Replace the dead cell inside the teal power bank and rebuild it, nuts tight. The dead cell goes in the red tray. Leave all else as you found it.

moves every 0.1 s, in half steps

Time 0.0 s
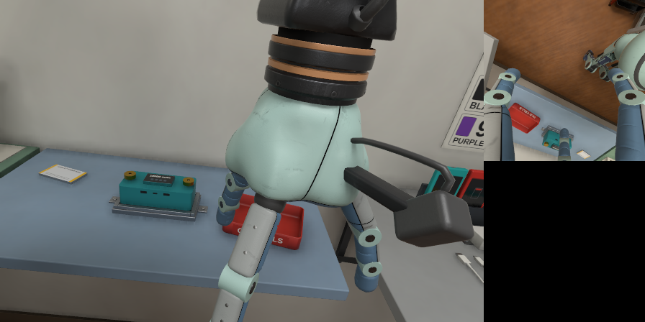C526 R514543296500600500400500498142t500418647i571541647m429541647e432460275

Rt500501500i499500500m501500500
R498502508500512500500t500512500i490494500m510494500
R493506522500530500500
R487512539500554500500t500511499i491495499m509495499
R483516554500576500500t500507499i491495499m509495499
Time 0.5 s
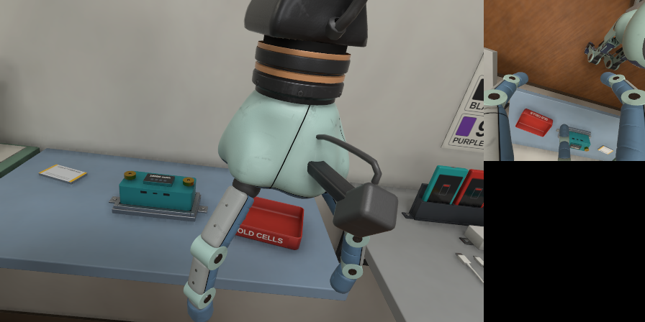C526 R512545302500600500404500528122t500431647i560534647m440534647e432461276

R480520565500592500500t500506500i490495500m510495500
R477520569500598500500t500505500i490494500m510494500
R477520571501602502500t500506500i489494500m511494500
R478522573503604501500t500507500i490494500m510494500
R478522570502602499500t500508500i490494500m510494500
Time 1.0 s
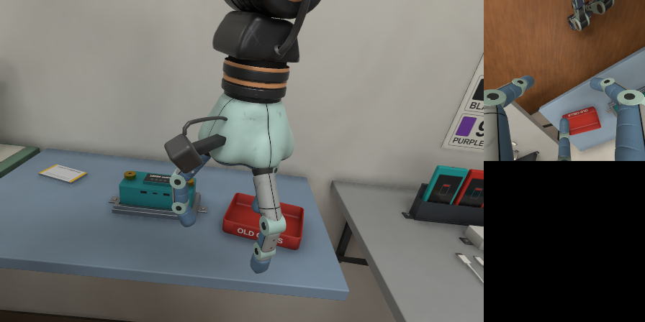C526 R506551322500600500466500594092t500441646i544526647m456526647e433462281

R478522570500602500500t500508500i490494500m510494500
R478522570501602502500t500508500i490494500m510494500
R478520573503604501500t500509500i490494500m510494500
R477522571502604499500t500510500i490494500m510494500
R477520571500604500500t500512500i490494500m511494500
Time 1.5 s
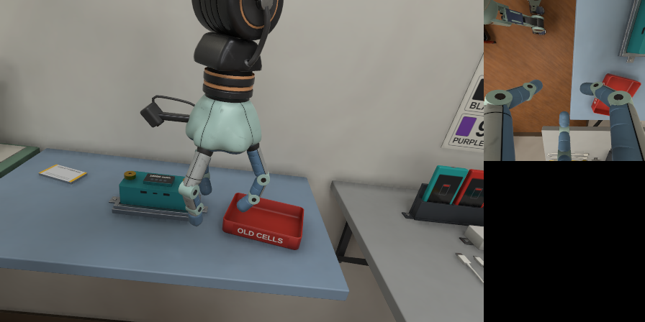C526 R500557341500600499558500582060t500455647i530517647m470517647e436465288

R477522571501604502500t500512500i490494500m510494500
R478522570502604499500t500512500i496497500m505497500
R478522570502602499500t500512500i496498500m504498500
R477520571503602501500t500503500
R477520571501604502500t500511496i482490492m517490492
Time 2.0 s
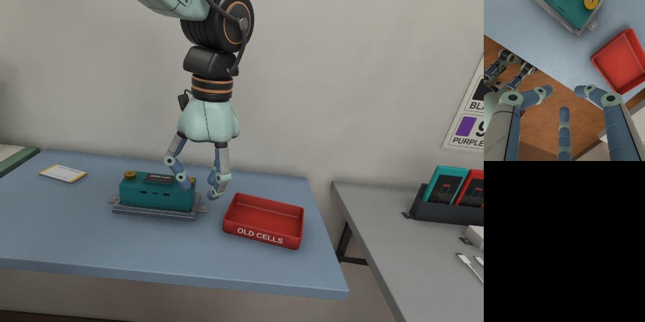C526 R494563361500600500600500499038t500470647i522513647m478513647e439471298

R478522570500604500500t500505500i499499500m501499500
R477522571500604500500t500513496i486492493m514492493
R477522571502602499500t500522490i478487485m522487485
R477522571502602499500t500498502i506504503m493504503
R478522570502604499500i514508507
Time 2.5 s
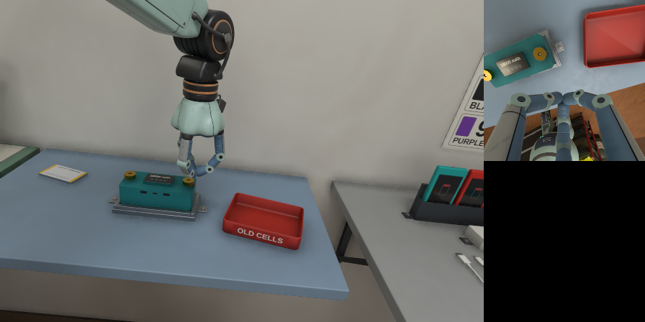C526 R487569380500600500556500417009t500484643i510505642m490505642e442480310

R479520568500600500500t500487506
R480518565500592500500
R482518555502578499500
R487514543502562499500
R491508530501546502500
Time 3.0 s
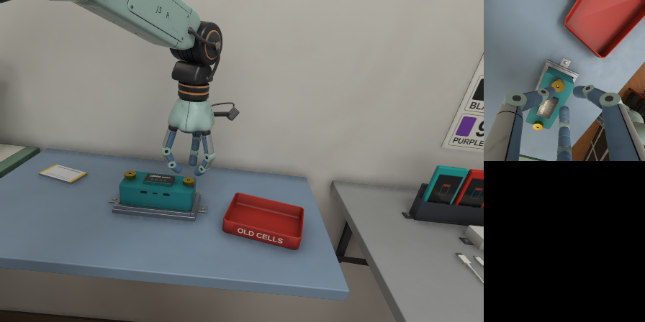C526 R483573395500600499486500401033t500475646i521512647m478512647e443490320

R494506519501532502500
R497504511502518499500
hold
R498500501500500500500
R500500500
hold
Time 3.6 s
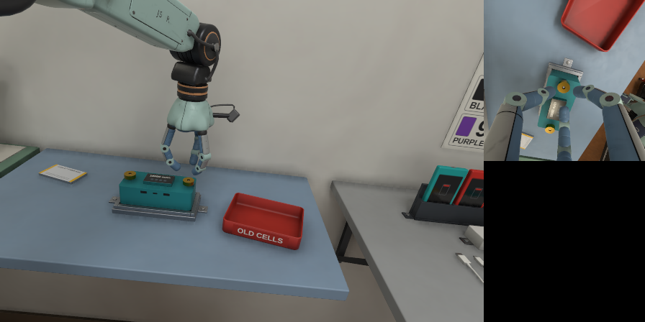C526 R482574397500600500475500403033t500475646i521512647m478512647e443492322

R500506500
R500514500
R500522500
R500528500
R500530500
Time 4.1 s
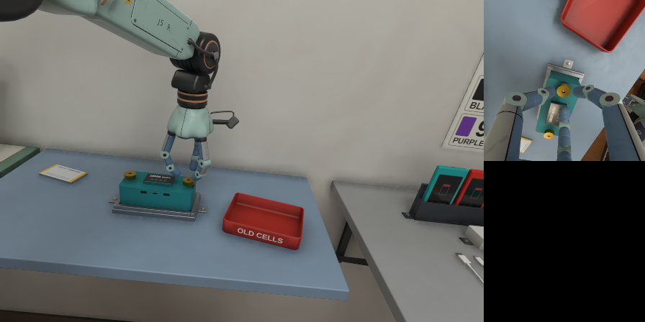C526 R482578397500600500475500403033t500475646i521512647m478512647e443493323

R500526500t500501500i499499500m502499500
R500520500t500505500i495498500m505497500
R500514500
R500508500t500505500i495497500m505497500
R500504500t500505500i496497500m505498500
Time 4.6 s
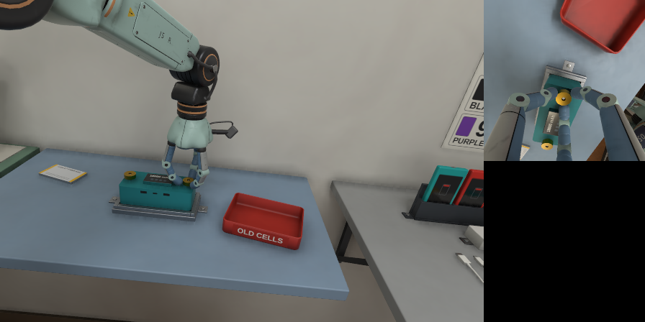C526 R482583397500600500475500403024t500480647i517510647m483510647e444494324

Rt500502499i497498498m504498498
Rt500506497i492495495m508495495
R500502500500486500500t500510495i487492492m513492492
R500502500500466500500m512493493
R500500500500440500500t500508496i491494495m510495495
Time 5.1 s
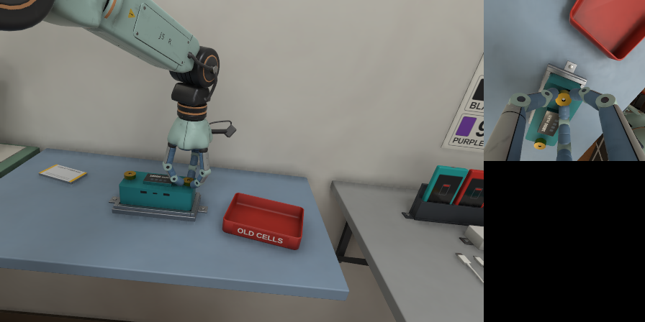C526 R482583397500600500493500400020t500481646i515509646m485508646e444495324

R500500500500416500500
R500500500500398500500
R500500500500388500500t500509496i489493494m511493494
R500500500500382500500t500510495i488492493m512492493
R501500502500380500500t500512495i486491492m514492492
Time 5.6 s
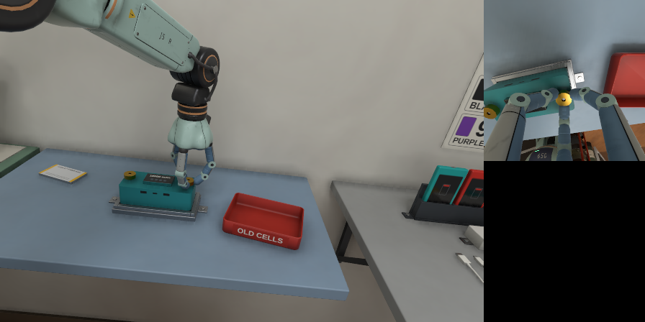C526 R482583397500600500573500432020t500481646i515509646m485508646e444495324

R501500502500412500500
R500500500500460500500
Rt500509496i489492494m511493494
Rt500507497i491494496m509494496
hold
R500500500500470500500i492494496
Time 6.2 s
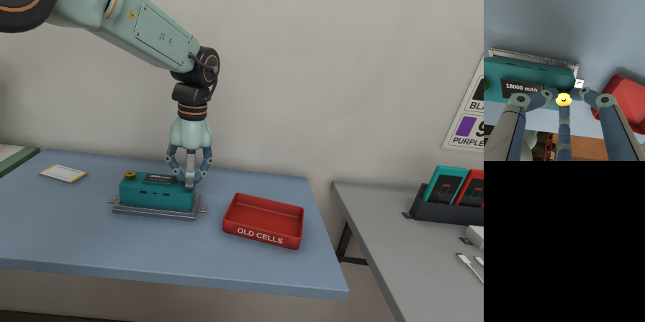C526 R482583397500600500594500466020t500481646i515509646m485509646e444495324

R500500500500422500500m509494495
R500500500500394500500
R500500500500386500500
R500500500500384500500t500509496i489492494m510493494
R498500501500384500500t500510495i488492493m512492493
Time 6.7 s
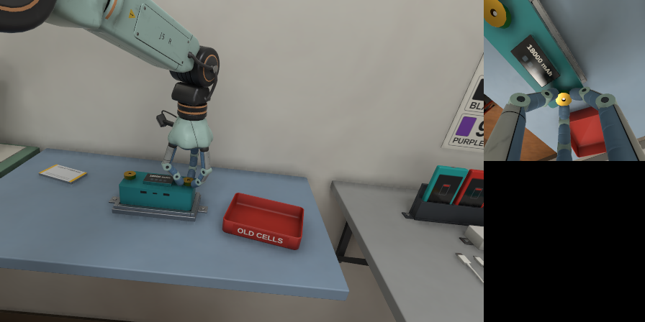C526 R482583398500600500590500544020t500481646i515509646m485508646e444495324

R498500501500384500500t500511495i487491493
R498500501500384500500i488491493
R500500500500384500500
R500500500500384500500
R500500500500384500500
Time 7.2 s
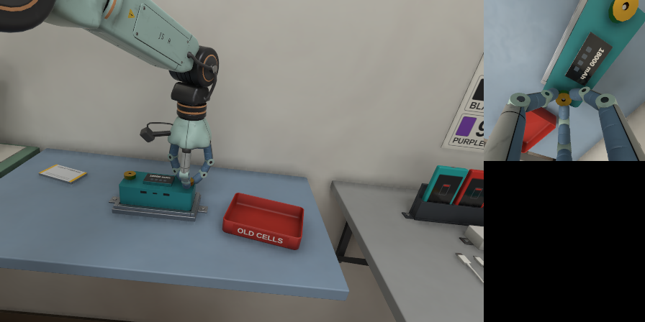C526 R482583398500600500492500600019t500481646i515509646m485508646e444495324

R498500501500384500500
R498500501500384500500
R500500500500384500500
R499500498500386500500
R499500498500386500500
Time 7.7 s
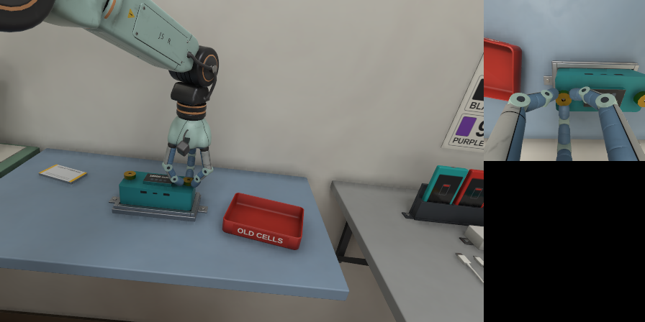C526 R482583398500600500413500549019t500481646i515509646m485508646e444495324

R499500498500386500500
R499500498500384500500t500510496i489492494
R499500498500384500500t500505498i495496497m506496497
R500500500500384500500t500500499i501500500m500501500
R500502500500444500500t500498500i502501500m498501500
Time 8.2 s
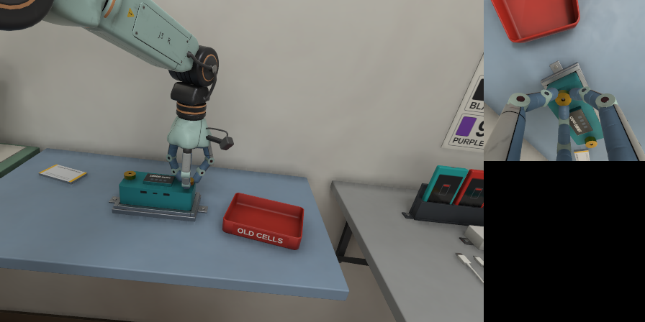C526 R482583397500600500422500437021t500480646i516509646m485508646e444495324

R500502500500540500500t500497500i502502500m497502500
R498500501500600500500i502501500
R498500501500618500500
R501500502500618500500i502501500m498501500
R501500502500618500500t500501500
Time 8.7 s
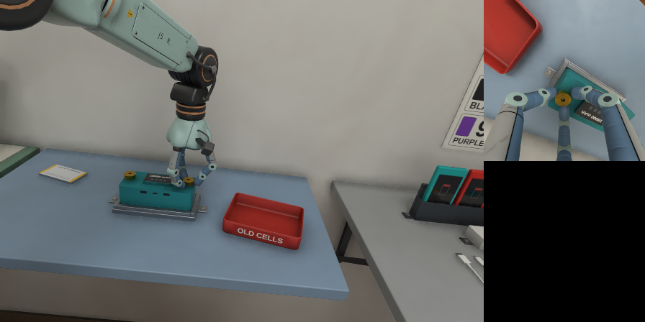C526 R482583397500600500400500498027t500477646i518510646m482510646e444495324

R501500502500620500500t500500501m498501500
R501500502500620500500t500499500i501501500
R501500502500618500500t500499500
R503500501500618500500t500499500i501501501m499501501
R502500499500618500500
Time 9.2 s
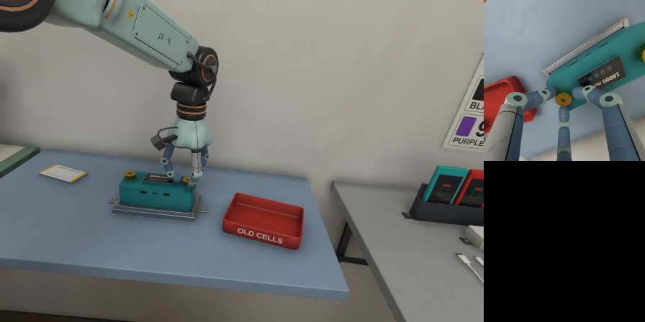C526 R482583398500600500464500593030t500477646i520512646m480511646e444495324

R502500499500620500500
R500500500500618500500
R502500499501620502500
R502500499501620502500
R502500499498620501500
